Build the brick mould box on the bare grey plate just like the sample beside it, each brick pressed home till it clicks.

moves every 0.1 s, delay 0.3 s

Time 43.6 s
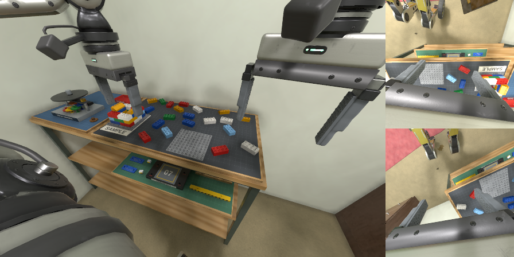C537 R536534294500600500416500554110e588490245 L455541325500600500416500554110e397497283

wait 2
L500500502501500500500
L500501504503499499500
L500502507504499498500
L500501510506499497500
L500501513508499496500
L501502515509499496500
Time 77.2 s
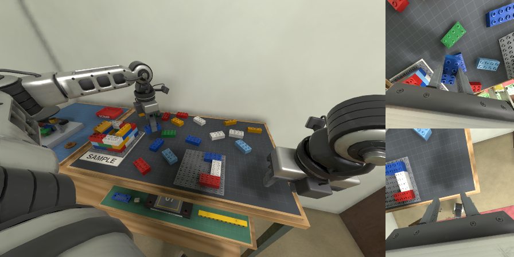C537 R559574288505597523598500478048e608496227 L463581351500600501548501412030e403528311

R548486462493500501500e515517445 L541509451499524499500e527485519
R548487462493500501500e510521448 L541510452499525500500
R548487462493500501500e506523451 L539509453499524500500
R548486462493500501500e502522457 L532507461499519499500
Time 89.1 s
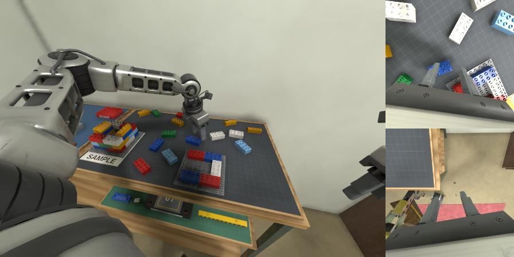C537 R587571289500600508600500506048e614504222 L507587357516598514566500425048e433518328

R473514551503490500500e474511545 L503500531500462500500
R473513551503490500500e472515543 L503501531500462500500
R473513552504490501500e470519541 L503501531501462500500
R473514551504490501500 L504500530501462500500
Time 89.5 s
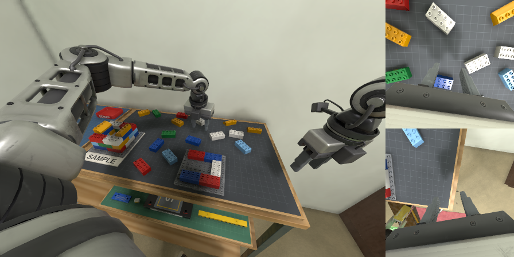C537 R575577311497599512598500521048e604508243 L509587372506598520597500475048e444518331

R473513550504491501500 L504500530500462500500
R475513548504491501500 L503500529500464500500
R480510540503493501500 L502500523500471500500
R486507528502495500500 L502500516501479500500
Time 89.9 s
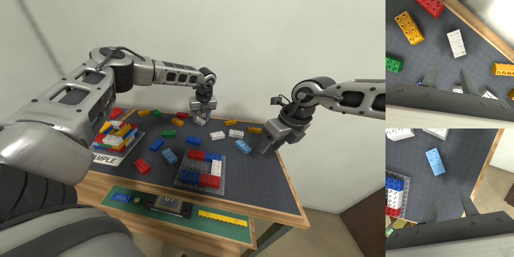C537 R562583333494599516594500535048e589518260 L510587385494598519595500532048e459520332

R494503514 L501499509501489500500
R499501504501499500500
hold
hold
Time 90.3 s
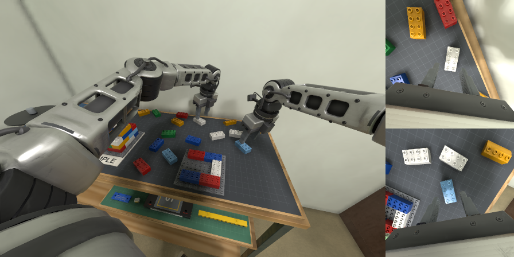C537 R553587348491598518590500544048e575526269 L511587394487598515575500566048e472525331

L496504505
L493508508
L494511507
L496512504
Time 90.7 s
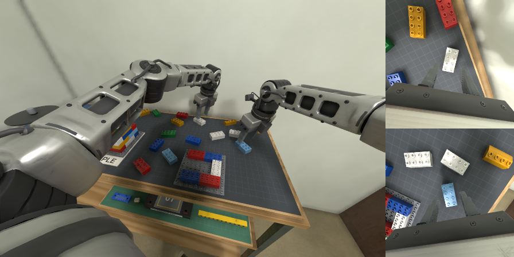C537 R554587349491598519590500544048e575526269 L511587394487598516574499567048e472526331

L498515502
L499515502
L500512501
L500507500500500500460
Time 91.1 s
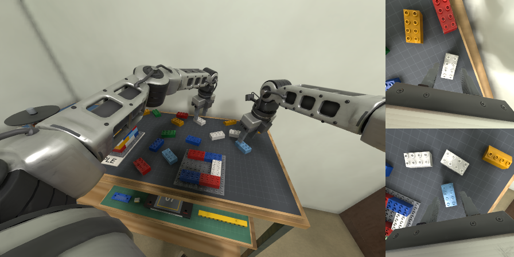C537 R554587349491598519590500544048e575526269 L509592397487598515574500567048e473530331

L500503500500500500460
L500501500500500500463
hold
L500498499500501500500
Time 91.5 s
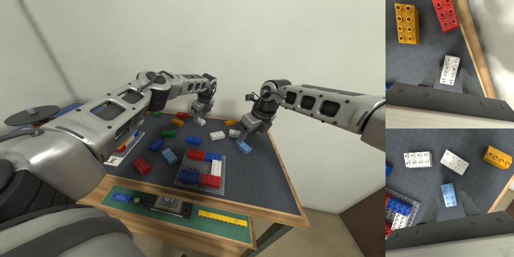C537 R554587349491598519590500544048e576526269 L508597397487598515574500567031e474532331

L499488493500503500500
L497477486500505500500
L495481475499509500500e466472502
L494492466498513499500
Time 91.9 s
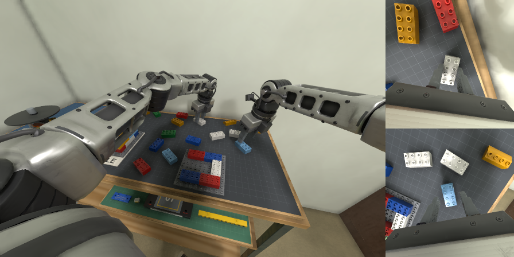C537 R554587349491598519590500544048e575526269 L508596397487598516575500566030e471529332

L494497460498515499500
L493497452498517499500
L491497445497520499500
L491497441497522499500
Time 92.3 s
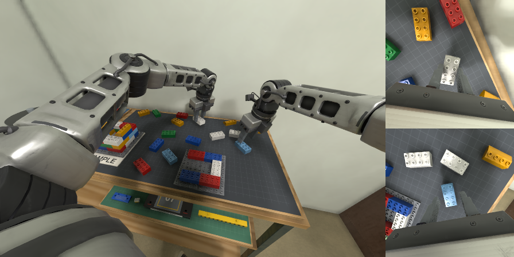C537 R554587349491598519590500544048e575526269 L506590385490598517585499553030e454519332

L491497440497522500500
L491497440497522500500e472494491
L490497441496522500500
L490498441496522501500
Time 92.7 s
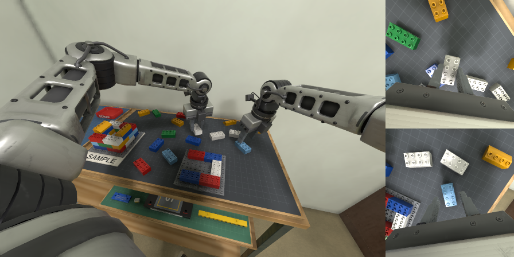C537 R554587349491598519590500544048e576526269 L503588361497599516597499526030e437516328

L491500444497521501500
L493502455498517501500
L494504469498512501500
L497503484
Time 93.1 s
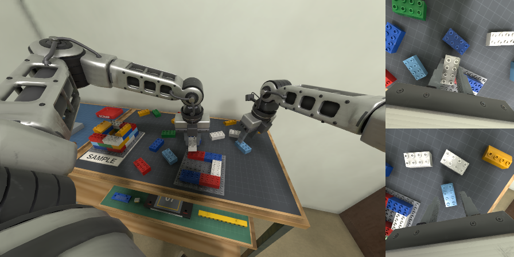C537 R554587349491598519590500544048e576526269 L499587335501599512600500493030e428515325

L499501495499502500500
hold
hold
R499509499 L501505500
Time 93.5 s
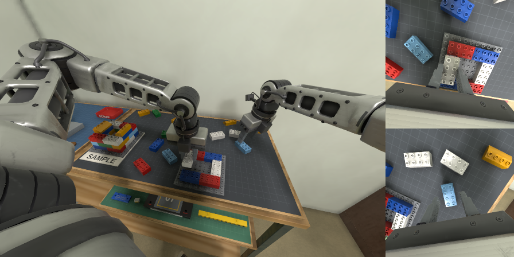C537 R554587349491598519590500544048e576526269 L497588323502599510598500479030e426515325

R498518498500501500500 L501509500
R498520498 L501507502501500499500
R499516499 L501503502e501499500
R500511500 L500504501506500499500e501497500
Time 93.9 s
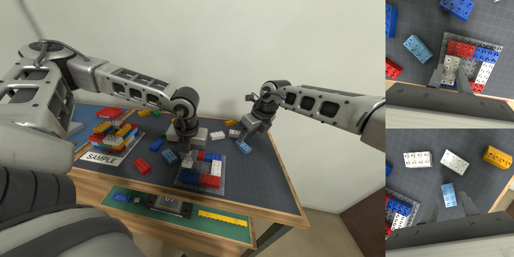C537 R553590348491598519590500544048e576527269 L497589323502599510598500478030e427516325

R500508500 L500506500510500498500e503497500
L500508500507500498500e502501501
L500509500e501505502
L499513499e501511503
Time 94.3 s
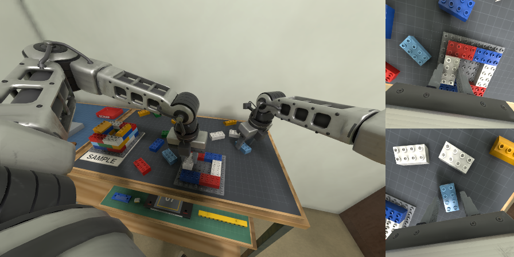C537 R553596348491598519590500543048e576530269 L497592324504599516598500478030e427516325

L499515499e500515504
L499515499e500513503
hold
hold
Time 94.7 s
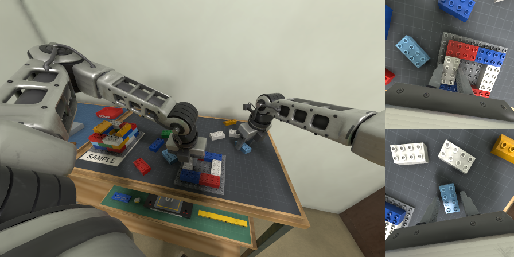C537 R553597348491598519590500544048e576530269 L498595324505598521597500478030e428519326

hold
hold
hold
R501501502
hold
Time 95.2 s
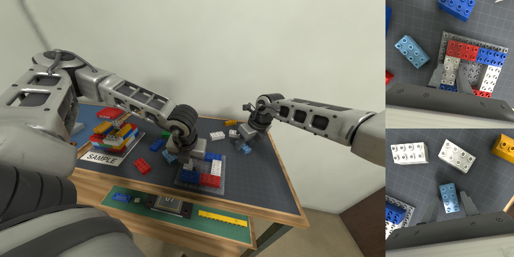C537 R553597348491598519590500544048e576530269 L498595324505597522597500478030e427520327

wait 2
L499506499
R500501501500500500460 L500502499498500500513
R500500501500500500460 L500500499
R500499501500500500460
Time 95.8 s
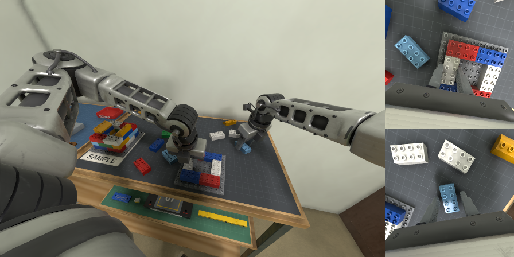C537 R553597348491598519590500544048e576531269 L498595324505597522597500478030e427520326

hold
L500498501500499500500
L498484504
R499498499500501500500 L493472509501498500537
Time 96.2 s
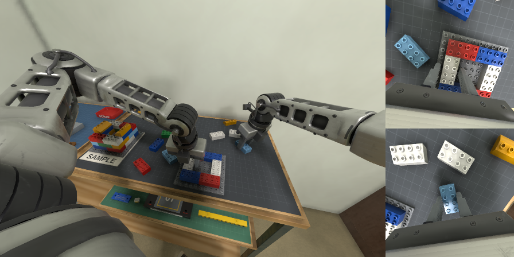C537 R553597348491598519590500544030e575530269 L497595324505598521597499478043e427520326

R493487495500504500500 L481479526503493500500
R485476490500509500500 L469492543504489499500
R470478480500519500500 L464499551505488499500e467513482
R456487469500527500500 L463500551506487500500e474511484
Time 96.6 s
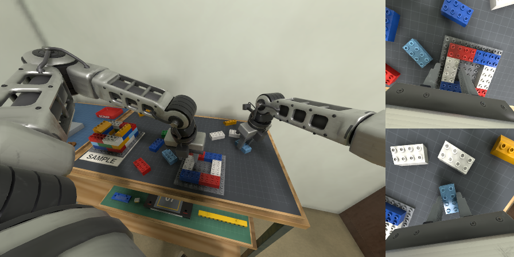C537 R552596348491598519591500542030e576528269 L495588327505597522598499481067e420519323

R451493464500531500500 L463500551506487501500e480511487
R453495465499531500500 L462501552506487501500e483513489
R461497471499525501500 L462501552506487501500
R472498480500518501500e481484500 L463500551506487501500
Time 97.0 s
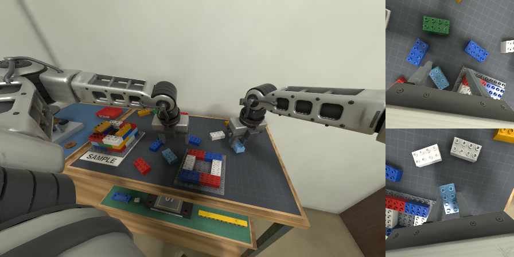C537 R538588338498598522599500512030e575514266 L479587349501595530600499500080e408525315

R485499490500510501500 L464500551506487501500
R495500497 L463500552506487501500
L463500552506487502500
L463500551506487502500
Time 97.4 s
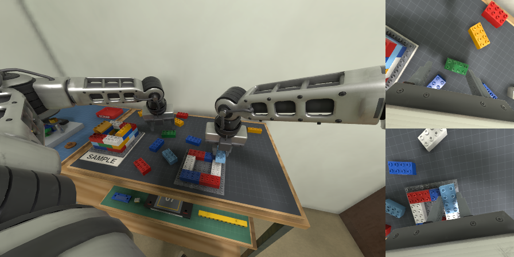C537 R523586326504598521598500479030e567507266 L462587371493593537598500520080e405528313

L463500551506487503500
L463500552506487503500e520494514
R501500500 L464500551506488503500e526495518
L465499549506488503500e531499520
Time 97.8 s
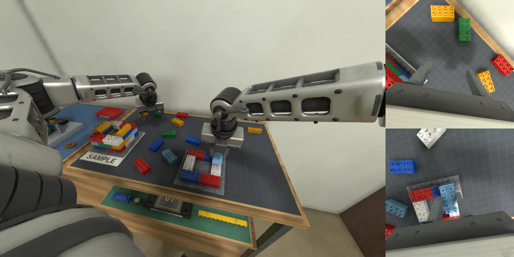C537 R522586326504598521598500478030e567507266 L445587393483589541592500539080e409528317

R500500500 L473499540505490502500
L482499528504493502500
L491500515
L499500506
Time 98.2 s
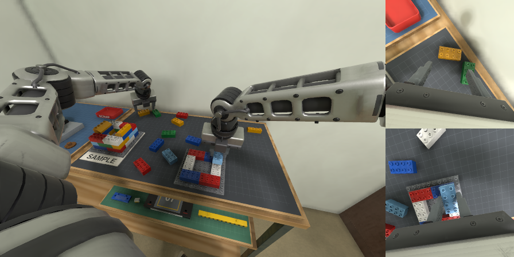C537 R523586326504598521598500478030e567507266 L428587414471585543583500556080e421527324

hold
hold
L501500500
hold
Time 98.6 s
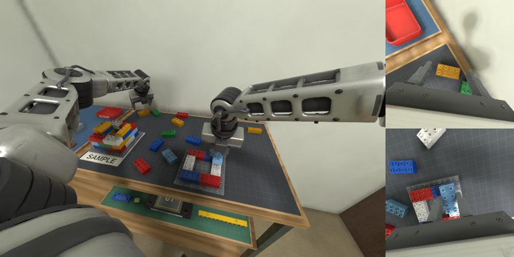C537 R523586326504598521598500478030e567507266 L425587420468584544581500559080e425528326

hold
R499499499
hold
R500500500
hold
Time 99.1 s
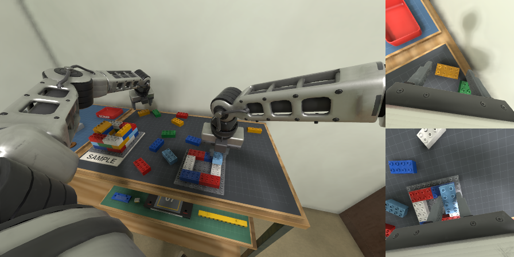C537 R522586326504598521598500478030e567507266 L425587420468584544581500559080e425528326

hold
R501504501500500499500 L499509500
R501508501 L499518500500501500500
R501510501 L500520500
R501509500 L500516500
R501513499 L500511500
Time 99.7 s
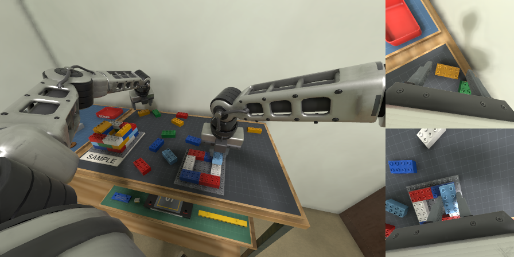C537 R523587326505598521598500478030e567508267 L425589420468584544581500559080e425530327

R501517499 L500507500
R501518499
hold
L500502501
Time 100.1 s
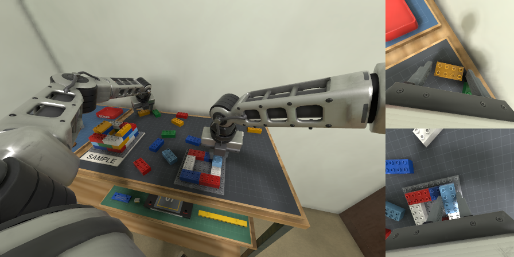C537 R523591327505597522598500478030e567509268 L425596420468584545581500558080e426532327

hold
hold
hold
L501501502
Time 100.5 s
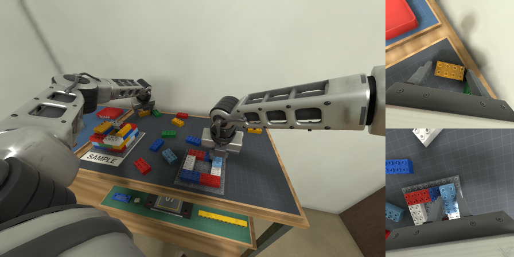C537 R523591327505597522597500478030e567509268 L425596420468584545581500558080e426532328

L501502503
hold
hold
hold
R501508499
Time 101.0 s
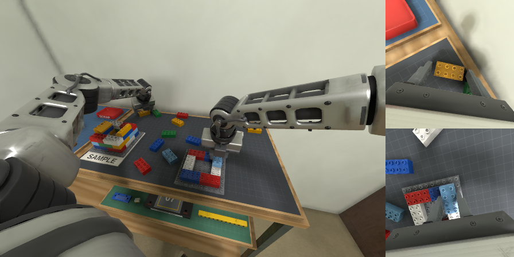C537 R523591327505597522597500478030e567509268 L425596420468584545581500558080e427532328

R500502500499500500513 L500502501499500500460
R500500500 L500501500500500500460
L500500500500500500460
L499499500500500500490
R500497500 L501497500500501500490
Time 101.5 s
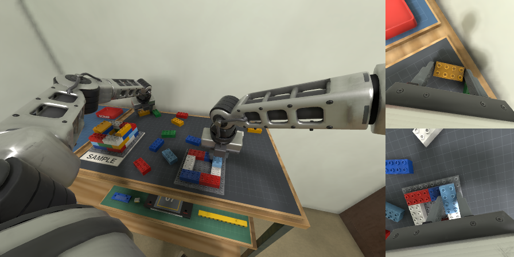C537 R523591326505597522597500478043e567509267 L425597420468584544581500558062e426532327

R501482499 L502485498500502500490
R504467496499500500505 L505473494500505500500
R516470485 L515476483500514500500
R527481475498500500500 L526487473500523500500
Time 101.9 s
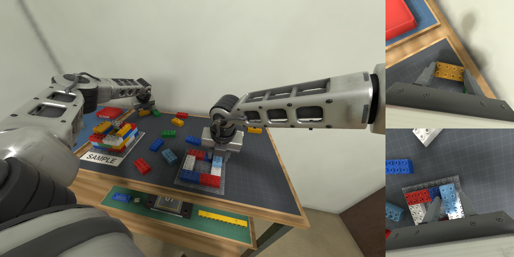C537 R523587326505598522597500478043e567507266 L425594419469584545582500557062e425531326

R535486468497500501500 L533493466500529500500
R541488462497500501500 L538496460500533500500
R545490458496500501500e541484462 L541498456500536500500
R546490457496500501500 L542499455499537499500
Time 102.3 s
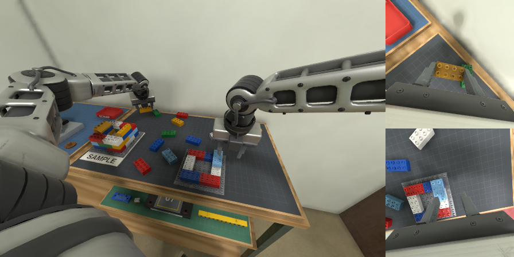C537 R534577317505598519598500478048e579499258 L435586409484584552596500529062e410529317

R547490458496500500500 L542500454499538499500
R547490458496500500500 L542499453499538500500
R547490457496500501500 L541499452499537500500
R547490457496500501500 L542499452500538499500
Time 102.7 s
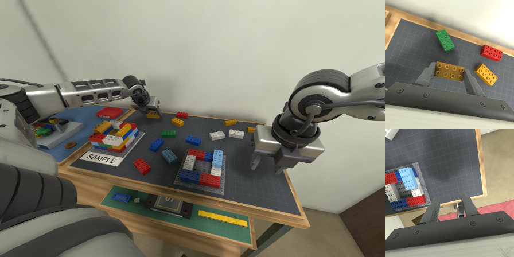C537 R554572298503599514598500478048e597494240 L454585390514584553597500475062e399533306

R547490457496500500500 L541500451500538499500
R547489457496500500500e520510443 L540500450499537500500
R547489457496500500500e515513443 L540499450499537500500
R547490457495500500500e512519445 L540499450499538500500
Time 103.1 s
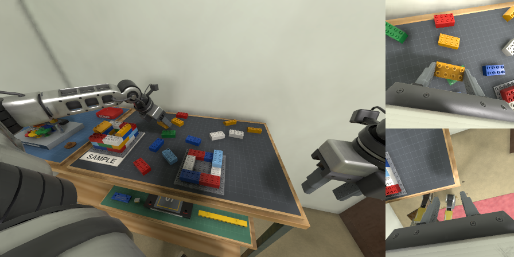C537 R574568280502600510598500478048e612497216 L472584369540583538568500427062e395536301

R547490458495500501500e509525447 L538499450499537500500
R547489458496500501500e504526450 L537499450500537500500
R543490461496500500500 L532499455500533499500
R534493470 L524499466499525499500e517488516
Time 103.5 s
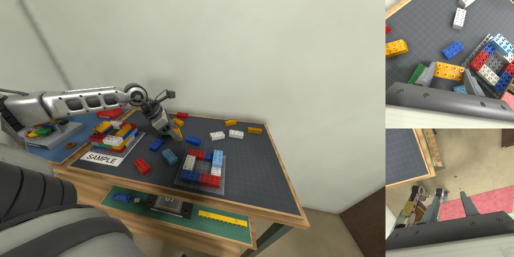C537 R595563261500600504598501478048e618505191 L489584347554584510518500402062e398534305

R522496481498501500500 L515499479499516500500e512487511
R510498491 L506500491500507500500e506494505
hold
R501499500499500499500
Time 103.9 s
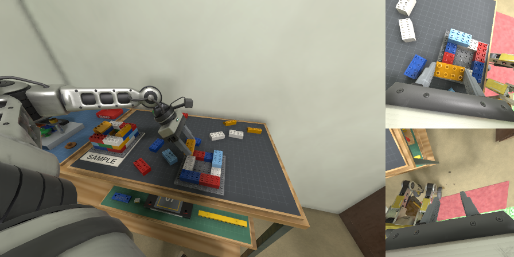C537 R609560248499600501597501478048e618515177 L500584332554584488479500402062e404529312

R501500500
hold
hold
L500499500
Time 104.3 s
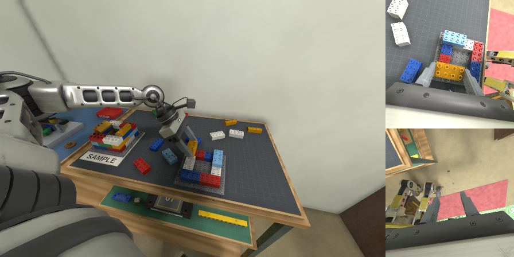C537 R610559248500600500597500477048e618515177 L501583331554584488478500402062e404529312

hold
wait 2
L500509500
L500517500
L500516500
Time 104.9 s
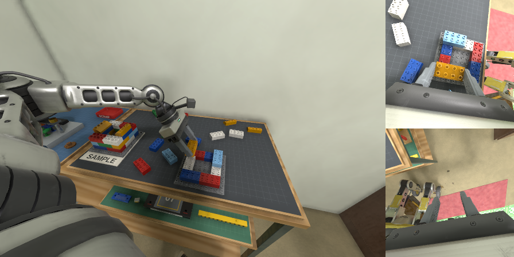C537 R610559248500600500597500477048e618515177 L501583331554584488478500402062e404529312

L500511500
L499512499
L499515499
R500501501 L499515499
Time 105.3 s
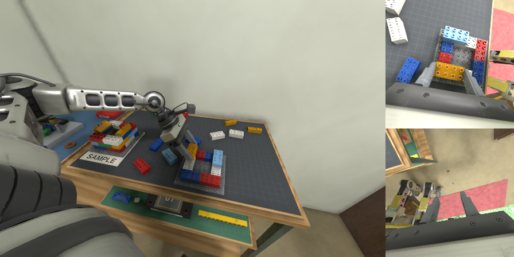C537 R610559248500600500597500477048e618515177 L501589331554583488478500402062e405530313

hold
hold
hold
L499516499
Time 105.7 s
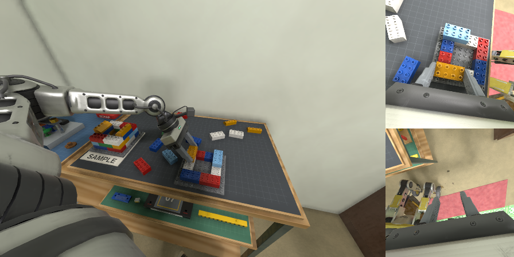C537 R610559248500600500597500477048e618515177 L501590331555583488478500402062e405530313

L499518499
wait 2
L499510499
L500502500500500502513
L500500500
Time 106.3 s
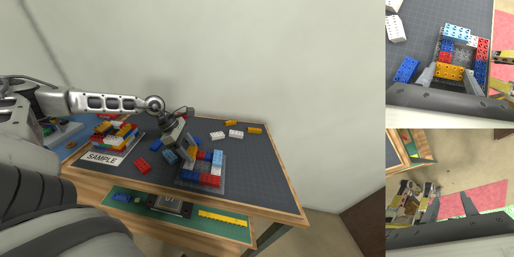C537 R610559248500600500597500477048e618515178 L501590332555583488478500402062e405530313

hold
hold
L500498500
L501488500
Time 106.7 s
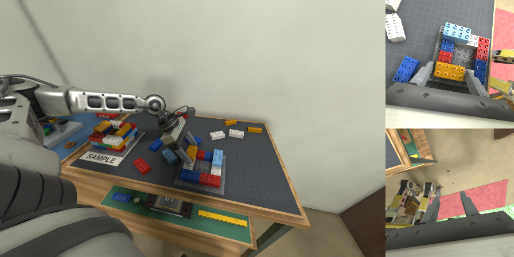C537 R610559248500600500597500477048e618515177 L500590331553584488478500402075e405530313

L501479500
L501484500
L502494500
L502499500
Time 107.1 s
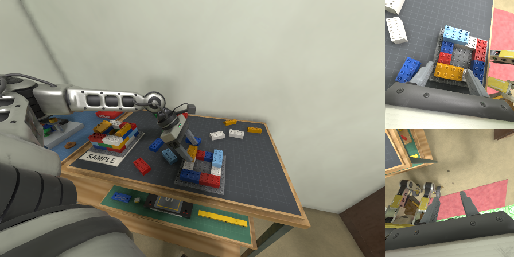C537 R610559248500600500597500477048e618515177 L501585331553584488478500402075e404529313

hold
hold
L500501500500500500460
L500501500500500500460
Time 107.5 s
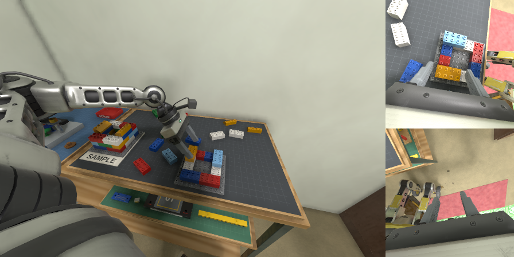C537 R610559248500600500597500477048e618515177 L501583331553584488478500402075e405529313

L500501500500500500460
L500501500500500500478
hold
hold
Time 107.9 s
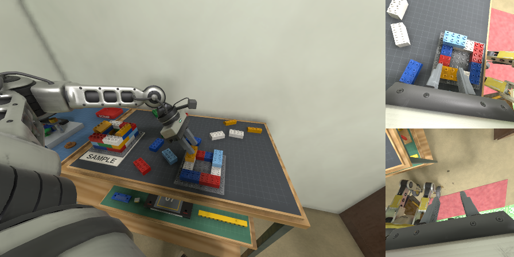C537 R610559248500600500597500477048e618515177 L501584331553584488478500402021e405529313

L500502500
L500506500
L500511500
L500513500
L499512500
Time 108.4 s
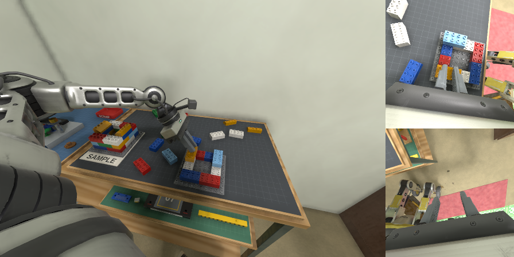C537 R610559248500600500597500477048e618515177 L501584331553584488478500402013e405529313

L499513500
hold
hold
L499498501
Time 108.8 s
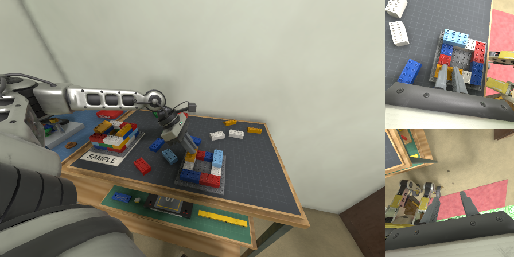C537 R610559248500600500597500477048e618515177 L502586331555583488478500402013e405530313

L498486504500501503535
L494481521503504506500
L487488539504508510500e517485513
L483499549504511512500e524483517
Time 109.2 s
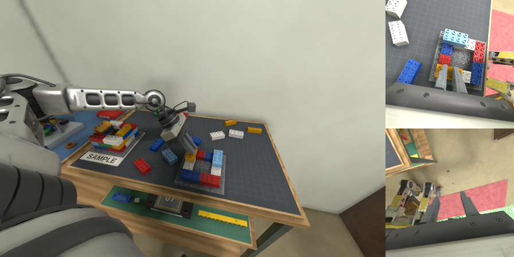C537 R610559248500600500597500477048e618515177 L501585331553584487478499402013e405529313

L482505552505511513500
L482507553506511514500
L482508554506511514500
L482508554507511513500
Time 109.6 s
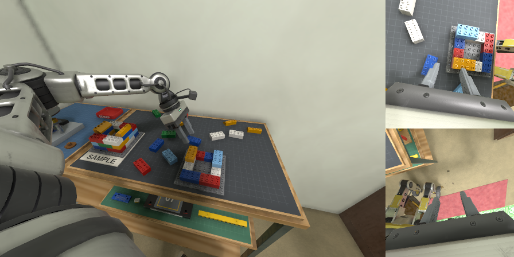C537 R610559248500600500597500477048e618515177 L495582348539591486466500406048e414524320

L482508554508511512500
L482508554508511512500
L483507552508510511500
L486506542507508509500
